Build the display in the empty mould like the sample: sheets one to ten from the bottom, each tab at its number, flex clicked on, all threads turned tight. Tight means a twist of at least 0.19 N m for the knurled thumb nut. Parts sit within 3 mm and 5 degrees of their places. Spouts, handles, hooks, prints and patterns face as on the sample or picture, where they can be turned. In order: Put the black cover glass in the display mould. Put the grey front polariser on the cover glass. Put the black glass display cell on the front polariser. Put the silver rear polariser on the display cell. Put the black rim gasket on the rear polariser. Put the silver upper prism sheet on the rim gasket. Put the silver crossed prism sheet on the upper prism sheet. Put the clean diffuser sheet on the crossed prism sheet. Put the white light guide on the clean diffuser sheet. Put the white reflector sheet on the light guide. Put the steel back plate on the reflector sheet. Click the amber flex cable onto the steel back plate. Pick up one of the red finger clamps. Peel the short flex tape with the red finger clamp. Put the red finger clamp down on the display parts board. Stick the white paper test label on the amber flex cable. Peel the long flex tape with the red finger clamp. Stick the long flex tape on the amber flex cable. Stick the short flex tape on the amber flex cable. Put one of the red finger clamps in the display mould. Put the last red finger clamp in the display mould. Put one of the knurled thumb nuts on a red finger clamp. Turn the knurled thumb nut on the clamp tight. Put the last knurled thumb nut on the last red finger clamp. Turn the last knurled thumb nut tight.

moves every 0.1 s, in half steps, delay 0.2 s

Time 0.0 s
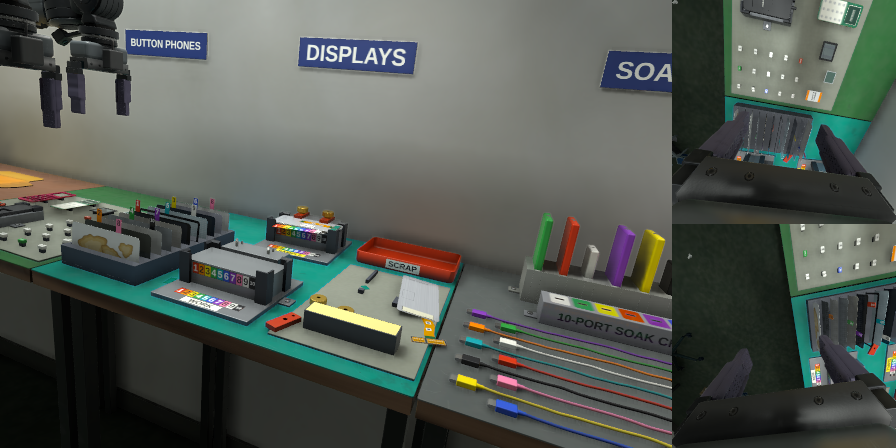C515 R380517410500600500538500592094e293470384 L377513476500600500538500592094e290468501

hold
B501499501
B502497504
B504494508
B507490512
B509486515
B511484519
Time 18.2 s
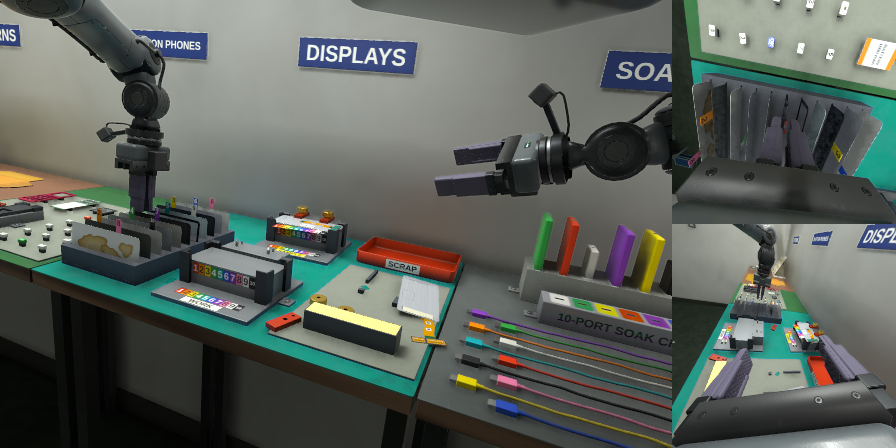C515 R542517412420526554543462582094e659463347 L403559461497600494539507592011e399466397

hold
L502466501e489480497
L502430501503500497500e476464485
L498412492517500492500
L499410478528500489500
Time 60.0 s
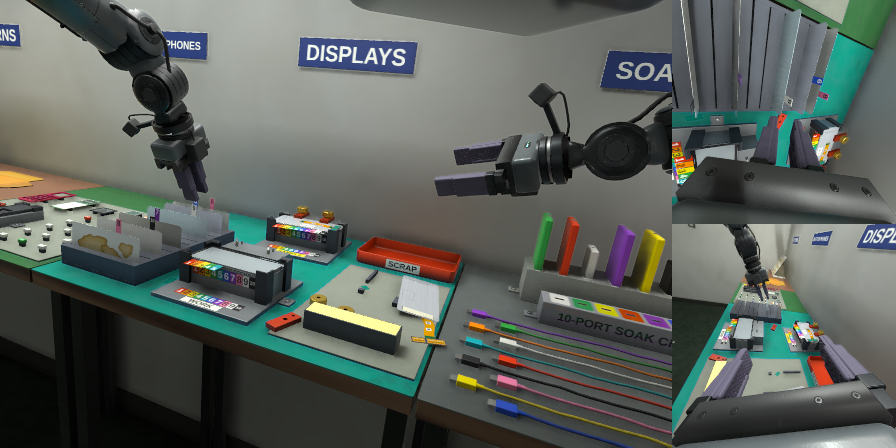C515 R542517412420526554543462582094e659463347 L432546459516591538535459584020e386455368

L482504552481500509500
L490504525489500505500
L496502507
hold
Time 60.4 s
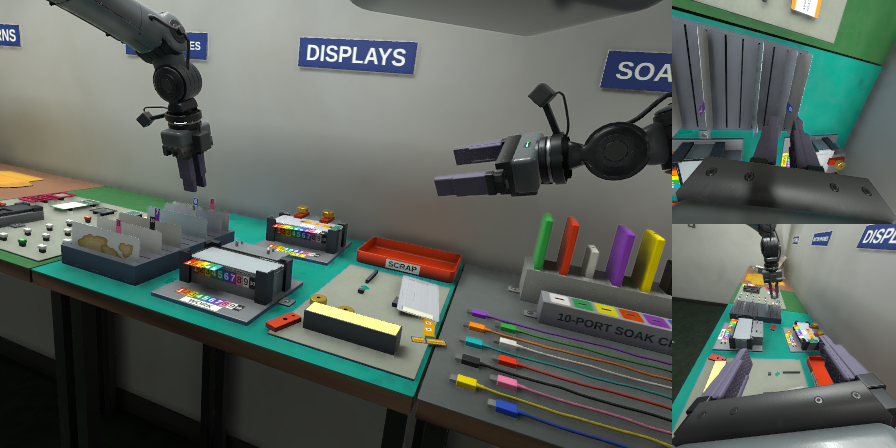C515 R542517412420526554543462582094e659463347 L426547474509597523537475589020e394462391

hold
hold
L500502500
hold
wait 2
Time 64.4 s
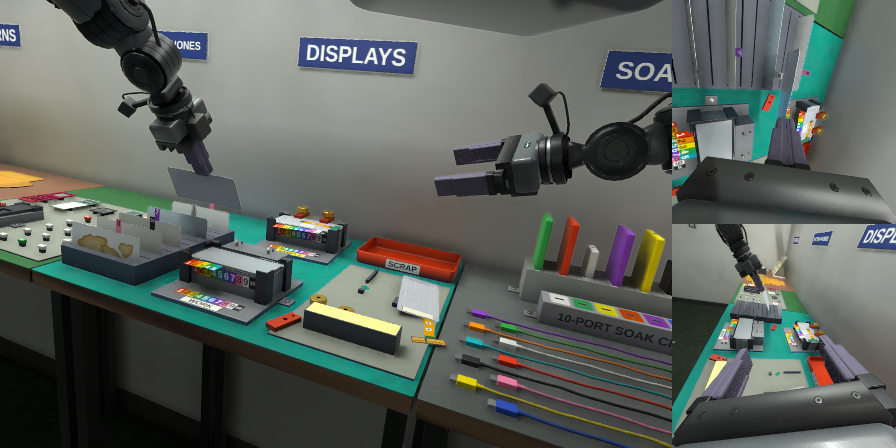C515 R542517412420526554543462582094e659463347 L438533449523581554532441574000e384441357

L531514425536500485500
L531516425536500487500
L533518422536500487500
L534526428536500485500
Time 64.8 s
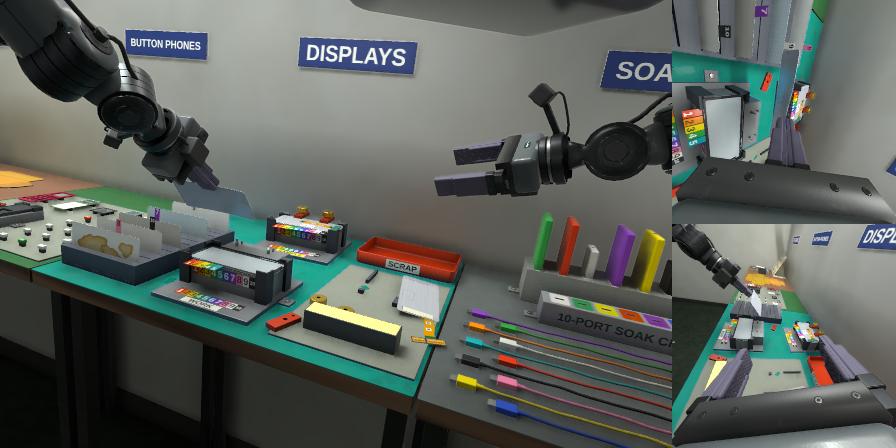C515 R542517412420526554543462582094e659463347 L447536431532558575522418553000e384439348

L536538438536500485500e521608526
L538554452536500485500
L539564466536500485500
L535560475530500489500e562622491
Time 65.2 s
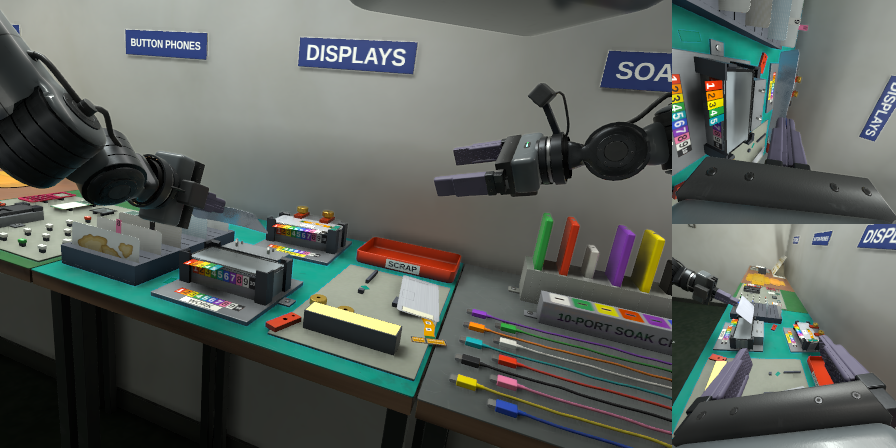C515 R542517412420526554543462582094e659463347 L454543416537532587512405530000e387455351

L527548485522500490500e555588472
L512528491511500495500e534546479
hold
hold
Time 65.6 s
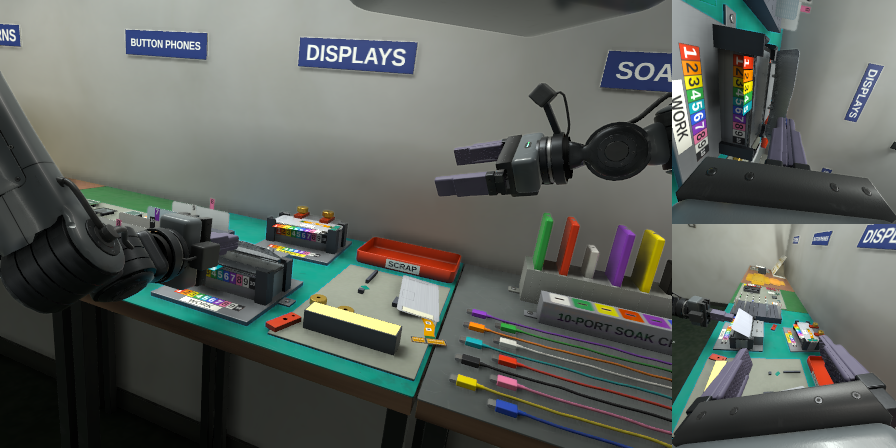C515 R542517412420526554543462582094e659463347 L460554411539512591504401511000e399480351

L500502500
L502506500
L500522500
L500538502e523526484
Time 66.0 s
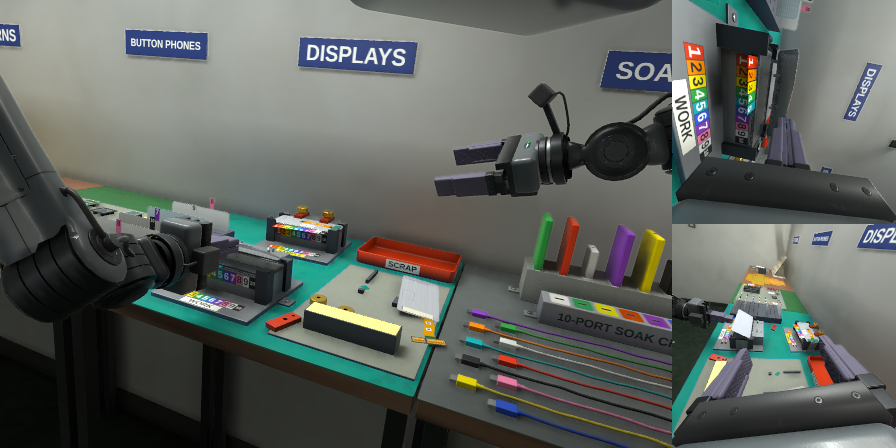C515 R542517412420526554543462582094e659463347 L461555411539510592504401509000e400482350

L500542500e525526475
L500534498500500500520e522520478
L500518502
hold
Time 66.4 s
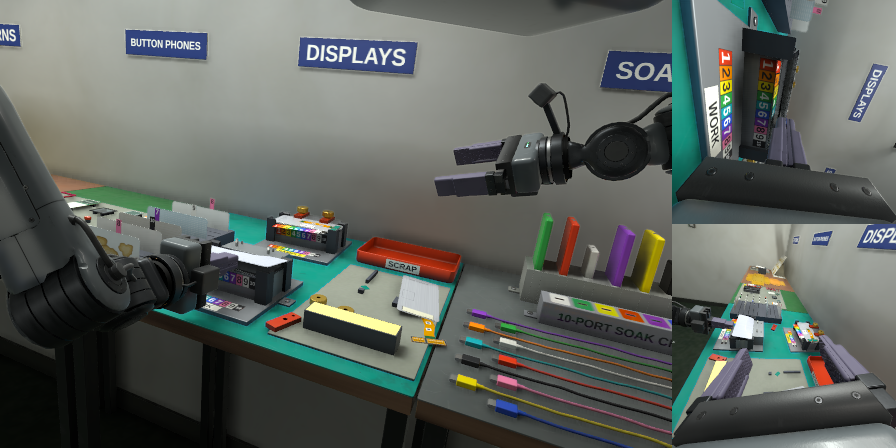C515 R542517412420526554543462582094e659463347 L461562411539510592504400509000e404487347

hold
hold
hold
hold
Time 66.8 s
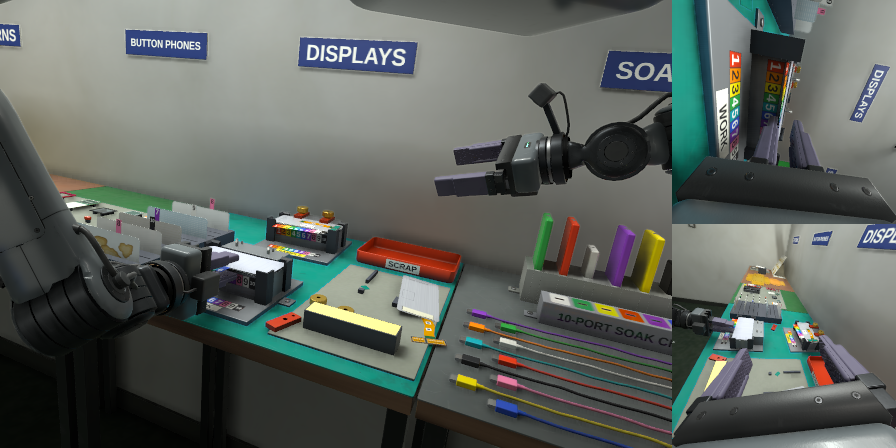C515 R542517412420526554543462582094e659463347 L461564411539510592504400509020e406488346

hold
L489490478494500501500e485476481
L478478462487500505500e465450475
L476466469478500510500
L482456494470500513500
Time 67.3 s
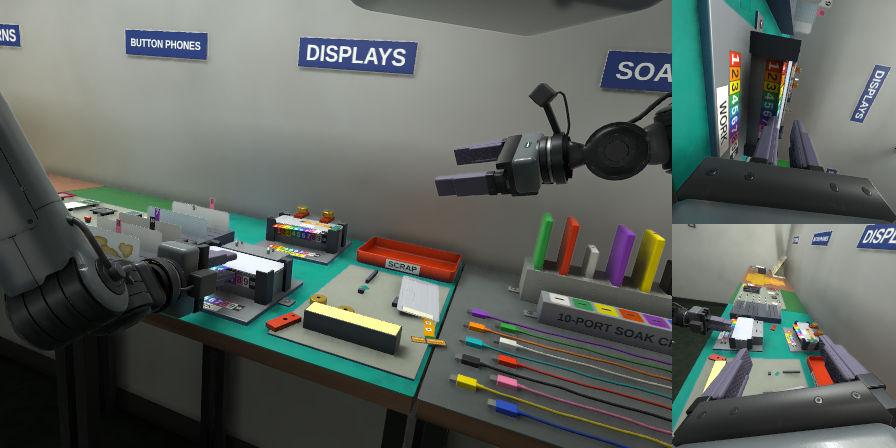C515 R542517412420526554543462582094e659463347 L459562408538513591505401512020e405486344

L485450506466500514500
L484452504466500514500
L481456509466500514500
L476462518466500512500
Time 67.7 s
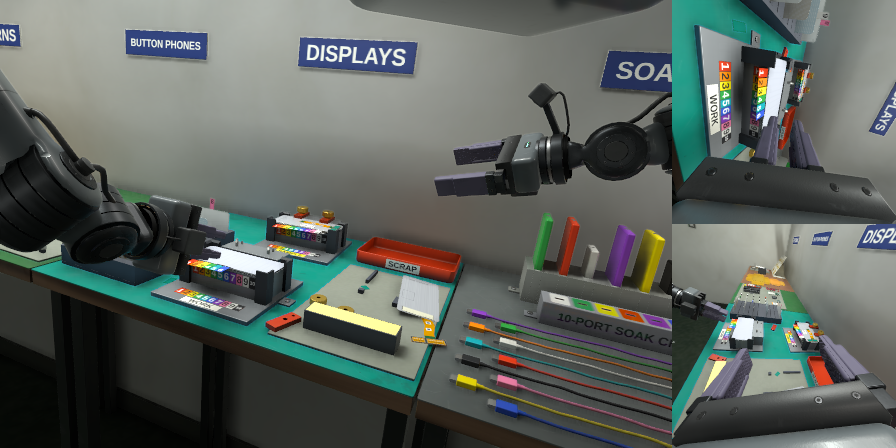C515 R542517412420526554543462582094e659463347 L455553406535537586515407534020e392466344

L466472531466500512500
L460482538464502515500
L451494553464502515500
L441502564466500514500
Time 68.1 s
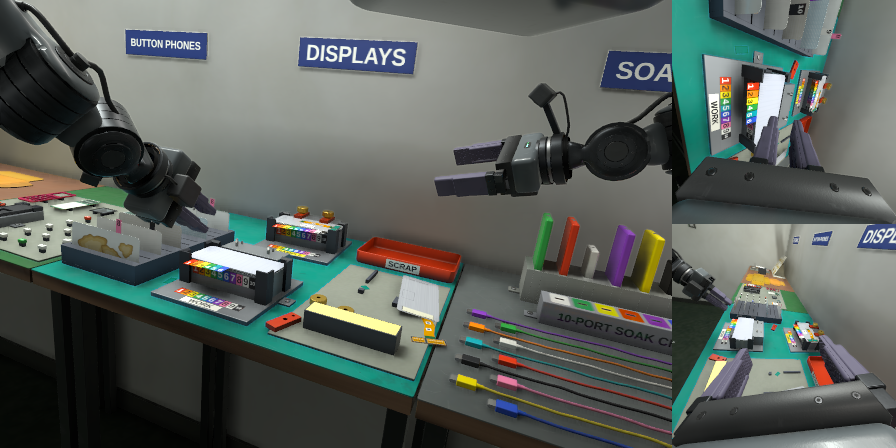C515 R542517412420526554543462582094e659463347 L450546410531559575523419555020e385445346

L438506566466500514500
L435508565464500515500
L433508565463500515500
L435506565463500515500
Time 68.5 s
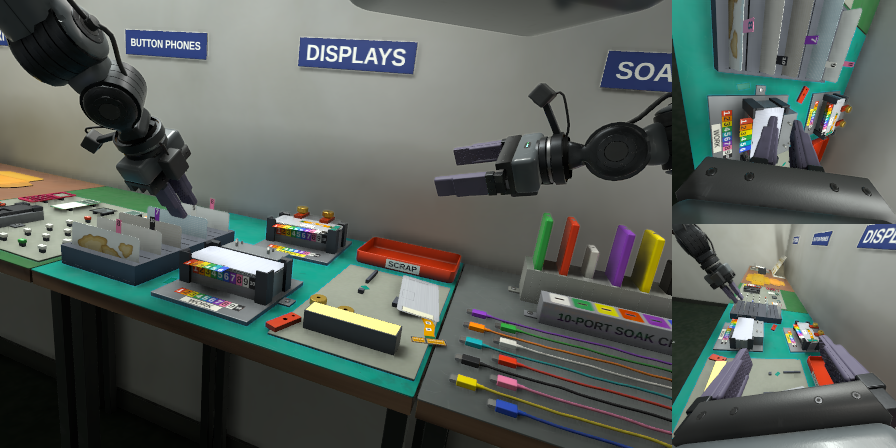C515 R542517412420526554543462582094e659463347 L436546425522581554532442575020e384434348

L437506563464500515500
L442506557468500512500
L460504540475500508500
L479504524483502506500
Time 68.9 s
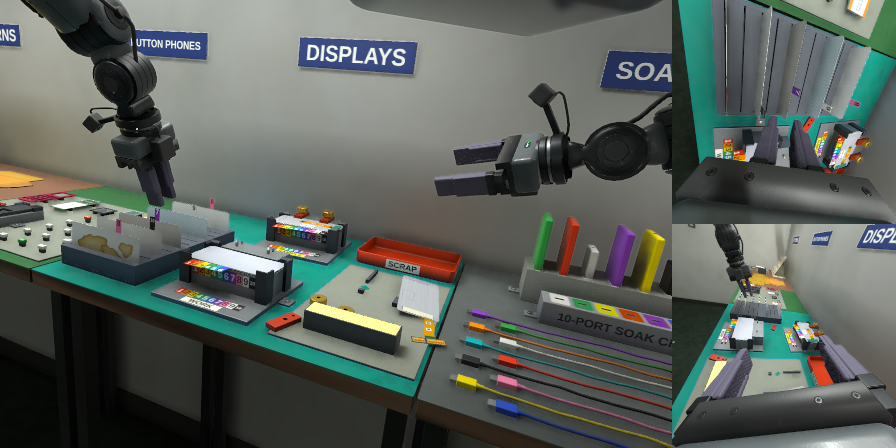C515 R542517412420526554543462582094e659463347 L421547440512594531536466587020e384445356

L494504508
L500502500
hold
hold
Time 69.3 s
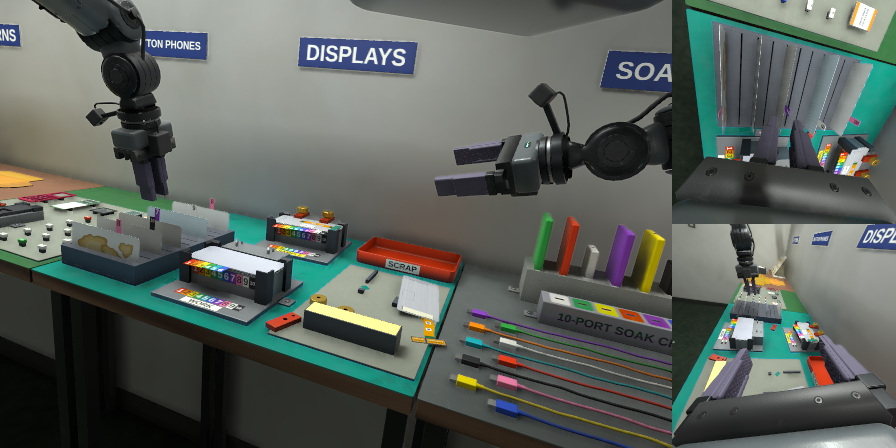C515 R542517412420526554543462582094e659463347 L417547445509597522538477590020e386453365

hold
hold
L501506504491500504500
L504512507481498507500
L506516515476498510500
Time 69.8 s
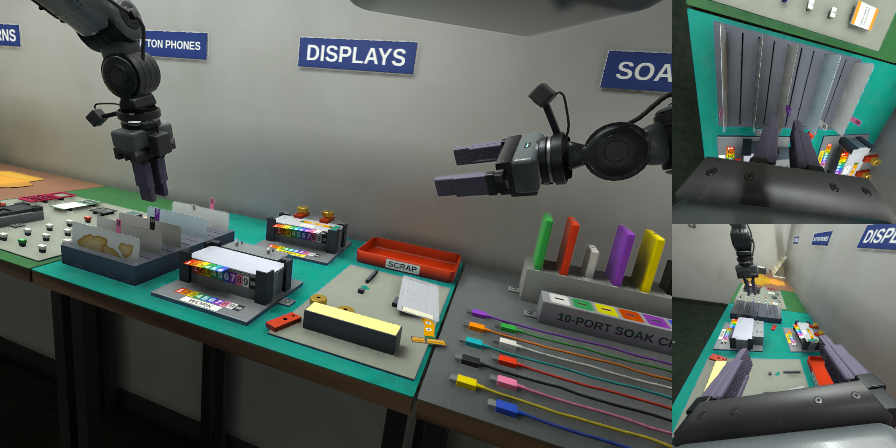C515 R542517412420526554543462582094e659463347 L417547444508598520538478590020e386453365

L505518513472500511500e526536584
L507524511474500510500e526520584
L502530510478500510500e526514572
L501536504487500507500e518508547
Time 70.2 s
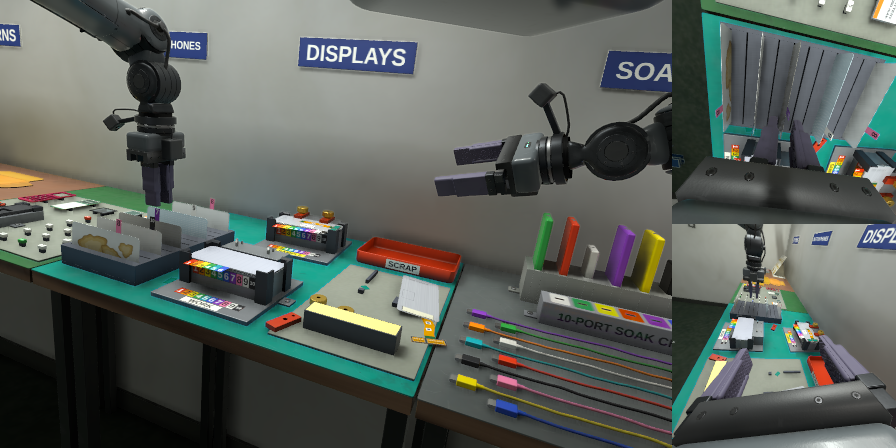C515 R542517412420526554543462582094e659463347 L418551447501600502538498592020e390461379

L500536500e507500521
L497522497
L500506500
hold
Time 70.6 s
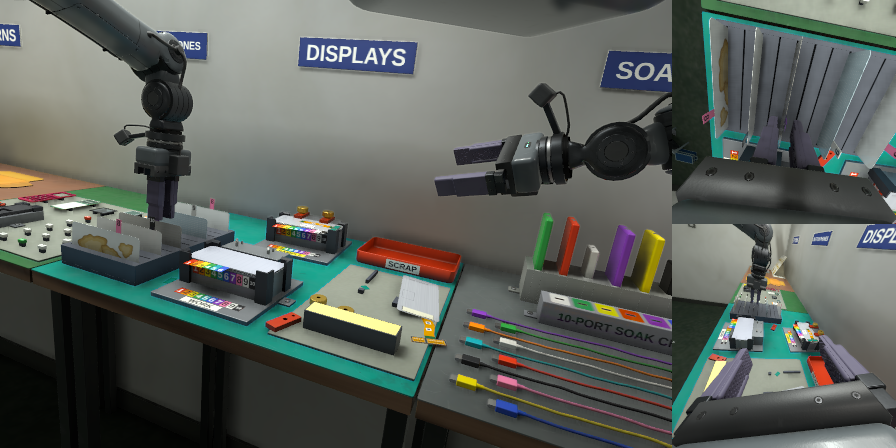C515 R542517412420526554543462582094e659463347 L418558448497600494538507592020e394463390

L500500500500500500480
hold
L500500500
hold
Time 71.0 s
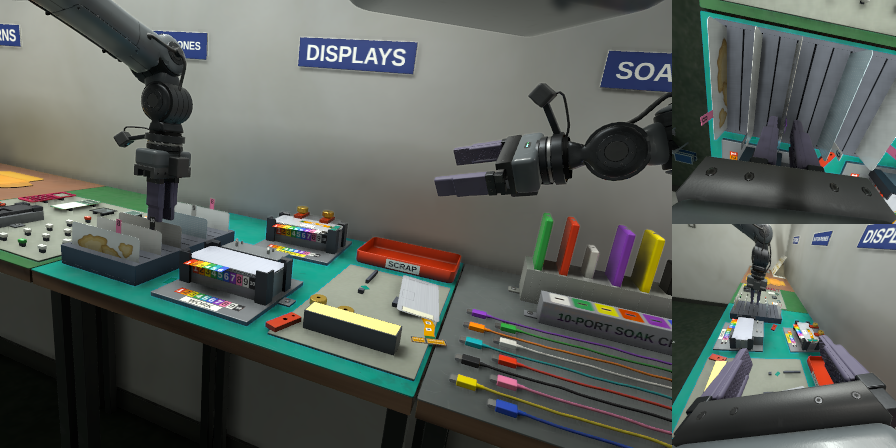C515 R542517412420526554543462582094e659463347 L418559448497600494538507592020e394463390

hold
hold
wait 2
L500464502e492478500
L502430500503500497500
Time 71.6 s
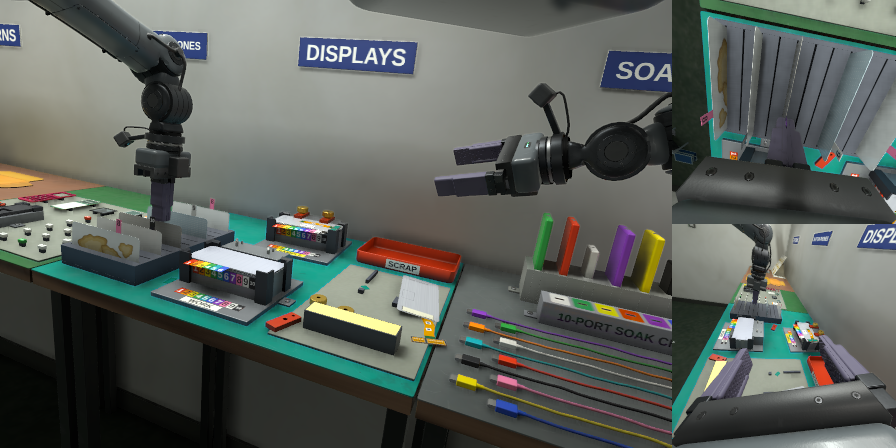C515 R542517412420526554543462582094e659463347 L418559448497600494538507592000e394463390

L498412490515500492500
L498412476526500488500
L499418471534500486500
L508430471536500485500
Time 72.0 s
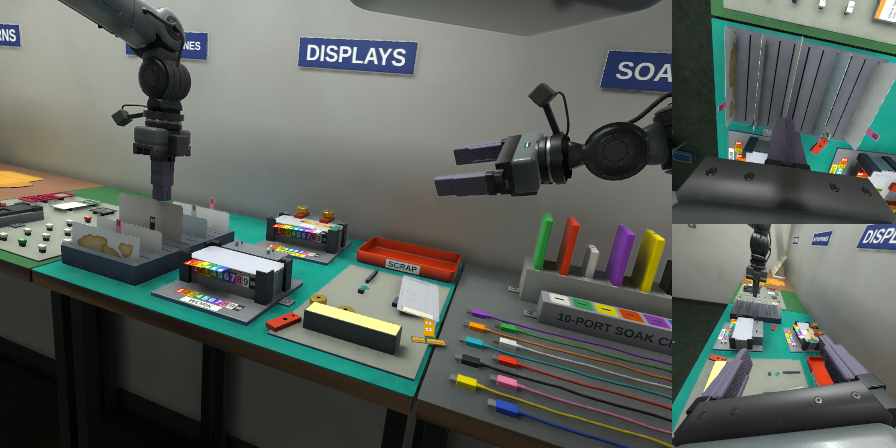C515 R542517413420526554543462582094e659463347 L418546447500600499538501592000e390456385

L522456470536500485500
L535482467535500483500
L547502464535500483500
L551512465536502485500
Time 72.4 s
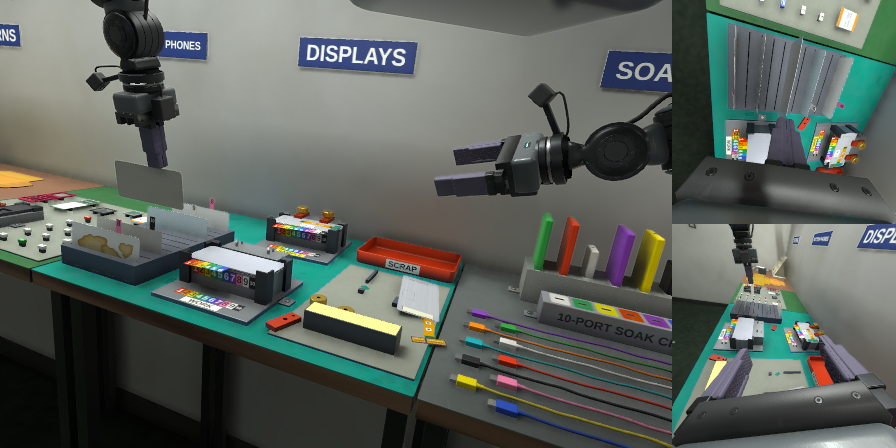C515 R542517412420526554543462582094e659463347 L419532442508597522537477590000e384441360

L554516466536500485500
L551516465536500485500
L551516463536500485500
L551516463537500485500
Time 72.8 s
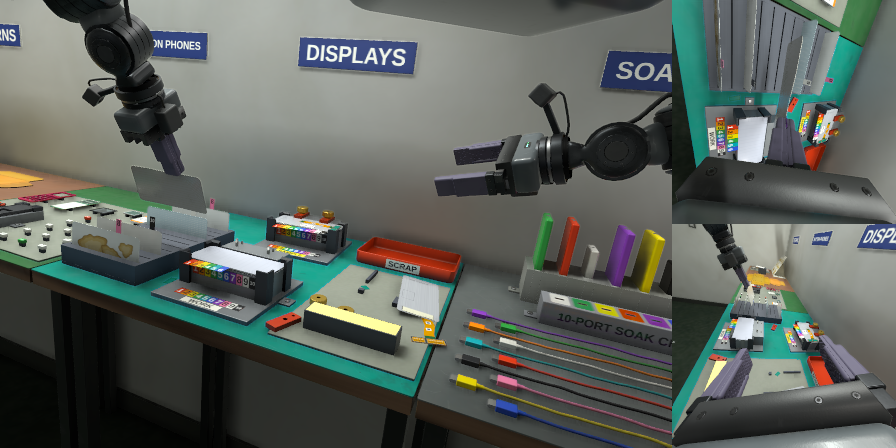C515 R542517412420526554543462582094e659463347 L431533433520585549533447578000e385430346

L548516462537500485500
L548514462536500485500
L549514464536498485500
L549516464536498485500
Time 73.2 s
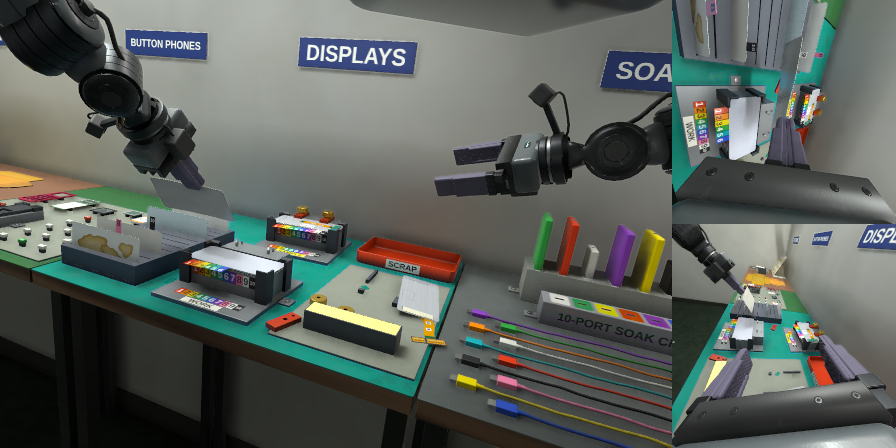C515 R542517412420526554543462582094e659463347 L443536425529566569526425561000e385432345

L547524464536500485500
L545534466536500485500
L542548471536500485500e539632526
L539560476534500486500e554634520
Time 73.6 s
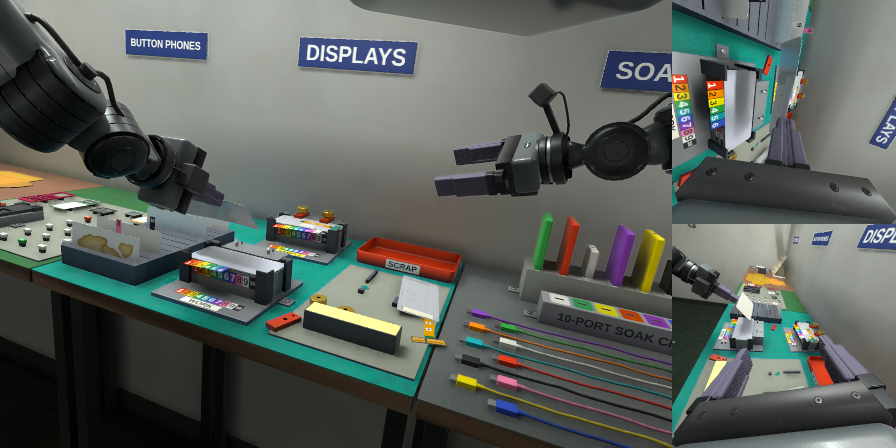C515 R542517412420526554543462582094e659463347 L453540417535542584516409539000e386450349

L535556483530498489500e561614496
L525546486522498490500e556584476
L512526491e533544482
L500508500
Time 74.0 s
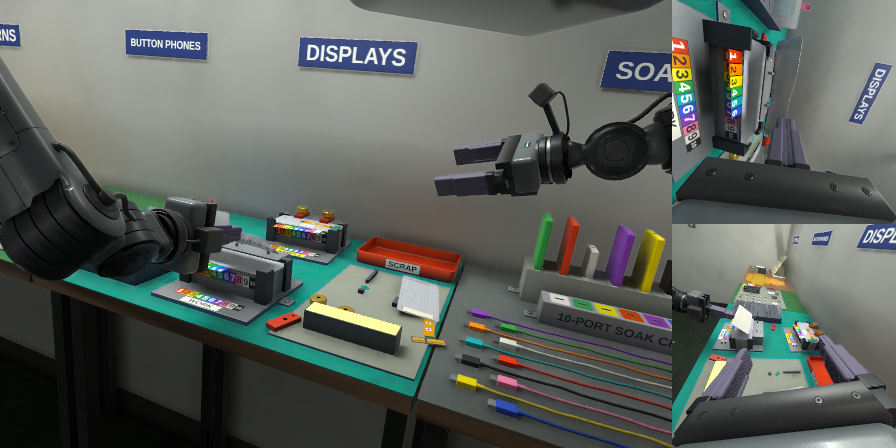C515 R542517412420526554543462582094e659463347 L462551411538515591506401514000e397478351

hold
L498500500500500500500
hold
hold
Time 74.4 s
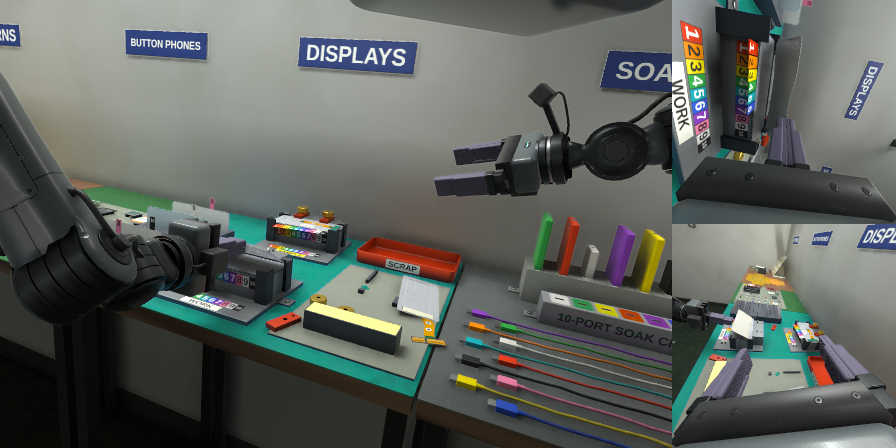C515 R542517412420526554543462582094e659463347 L464555410538510592504401510000e401483349

L500522502e512514491
L500542500e525526484
L502542500e526526481
L500532500500500500520e522518480
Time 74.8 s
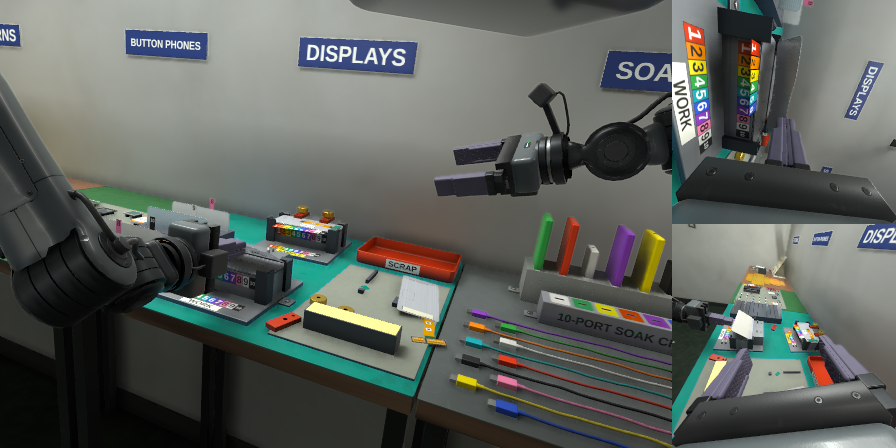C515 R542517412420526554543462582094e659463347 L464556410538510592504401509000e402484348

L500518502
L502506501
hold
L500500500
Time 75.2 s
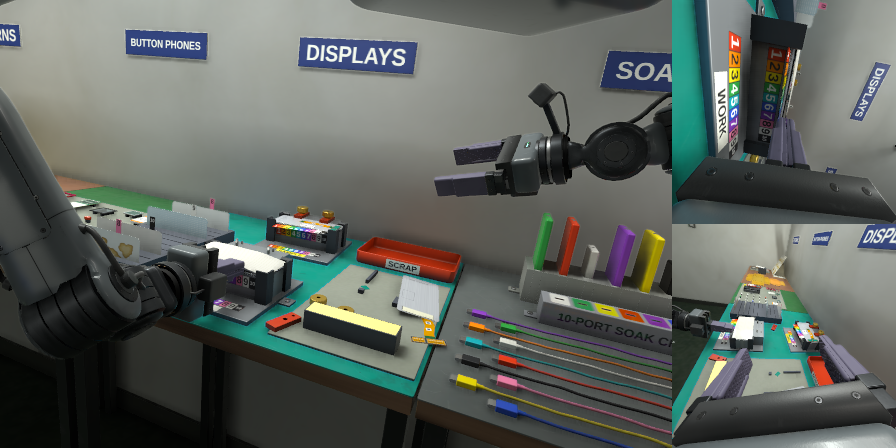C515 R542517412420526554543462582094e659463347 L463564410538510592504400509000e407489345

hold
hold
hold
L489490480497500503500
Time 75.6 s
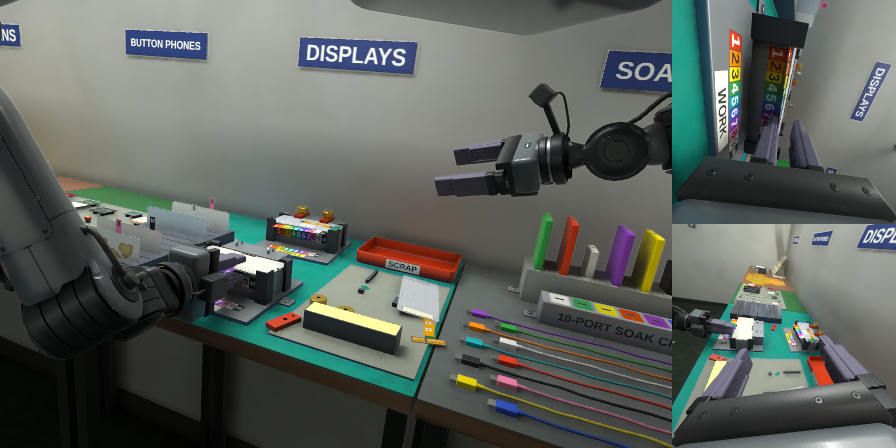C515 R542517412420526554543462582094e659463347 L464564410538510592504401509020e407489345

L478480462489500505500
L476468471480500509500
L484458494472500513500
L487452505468500514500
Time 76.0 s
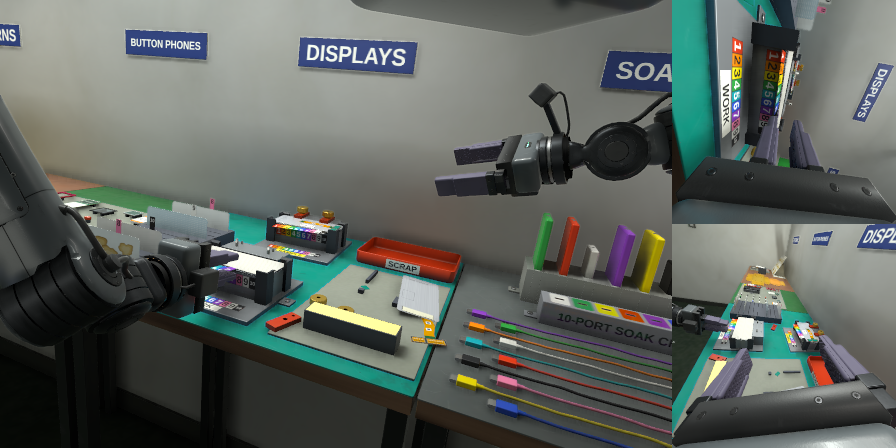C515 R542517412420526554543462582094e659463347 L462562406538514591505401513020e403484343

L487452505466500512500
L486456510466500512500
L483460523466500514500
L480468544468502514500
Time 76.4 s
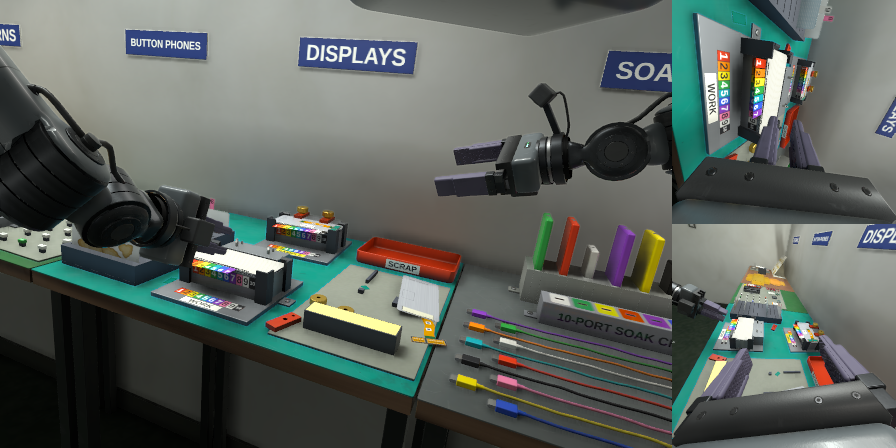C515 R542517412420526554543462582094e659463347 L458551405534542584516409539020e391464345

L478480561468502512500
L476492578470500511500
L472500589472500511500
L472506595474500510500
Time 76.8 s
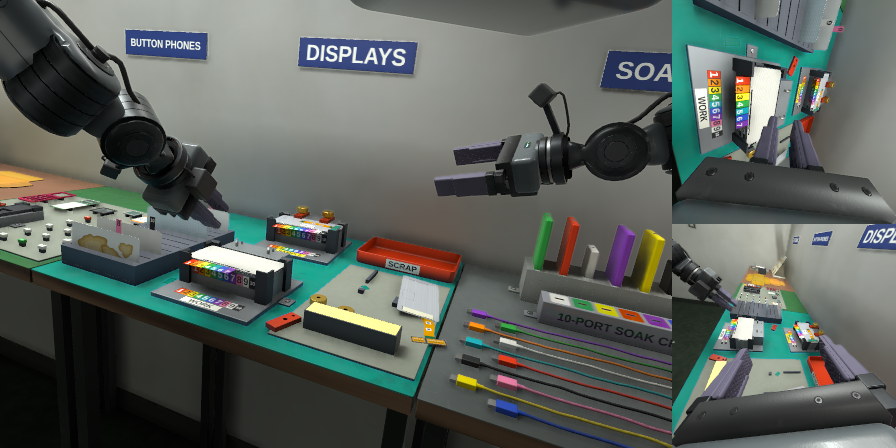C515 R542517412420526554543462582094e659463347 L453545416529565570525424560020e385446347

L470506596474500510500
L471506593474502510500
L471506593472502511500
L471506593472500511500
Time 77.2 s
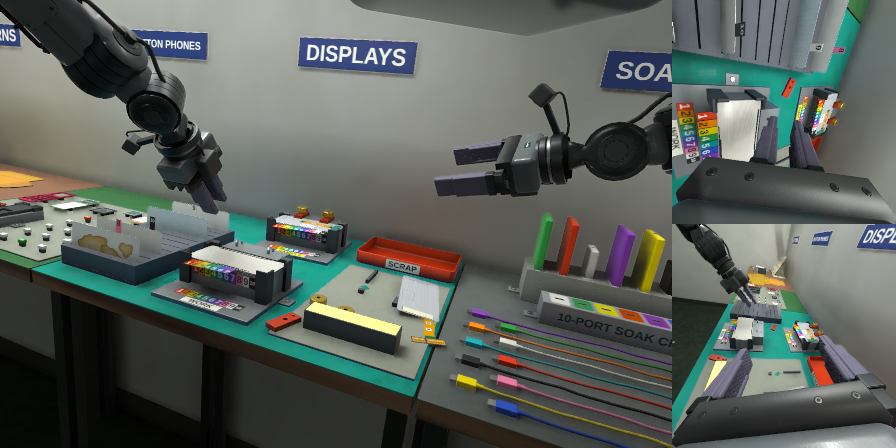C515 R542517412420526554543462582094e659463347 L448545435524578558530437572020e385446353

L471504593472500513500e518552599
L471506591472500513500
L473504591474500510500
L476504580476500510500
